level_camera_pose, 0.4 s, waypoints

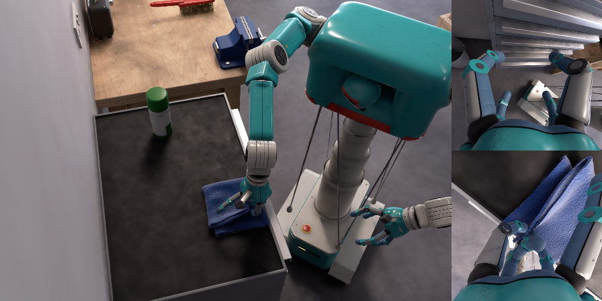R 80 1099 655, -5 99 -14, -22 13 97, 3, tips 0 -6 121, 97 0 107, 0 11 121, 18 0 80. L 389 1139 618, -73 67 15, -55 -70 44, 91, tips 0 52 123, 52 0 123, 0 -52 123, -52 0 123. Camera 2109, 0 79 62, 100 0 0
R520775414495599486478513597003t500500500i500500500m500500500r500500500 L597785405427567515445430544091t500500500i500500500m500500500r500500500

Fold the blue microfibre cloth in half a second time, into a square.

R523779410496599486478513597000t500503498i501500498m500491495 L597785404427567515445430544091m500501500
